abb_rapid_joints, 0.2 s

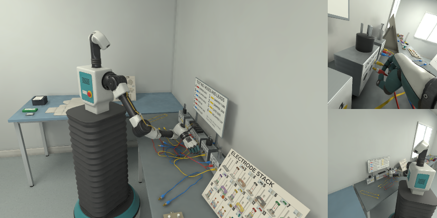R joints -6 40 72 -19 -86 137, 260 -692 42, 11 -52 -85, -61 -71 36, 2, tips 20 34 106, 19 56 108, 7 46 62, -10 43 56, -22 42 51. Torso joints 419. Base. Camera -866 -1222 846, 75 56 -37, 61 -79 4
MoveAbsJ [-6.4,40.4,72.4,-19.2,-86.4,137.0], vmax, fine, tool0;
g_MoveTo 1.8;
Set_thumb [20.3,34.3,105.8];
Set_index [18.6,56.3,107.6];
Set_middle [6.7,45.7,61.5];
Set_ring [-9.8,43.5,55.8];
Set_little [-22.3,41.7,50.7];
Set_torso [418.5];
Set_base [0.0,0.0,0.0];

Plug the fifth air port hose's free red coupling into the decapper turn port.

MoveAbsJ [-5.0,40.3,71.0,-19.7,-85.7,136.4], vmax, fine, tool0;
g_MoveTo 0.0;
Set_thumb [20.6,43.2,101.4];
Set_index [20.6,47.2,102.3];
Set_middle [6.7,45.7,60.7];
Set_ring [-9.9,43.6,55.8];
Set_little [-22.0,41.7,50.8];
Set_base [0.1,0.1,0.0];
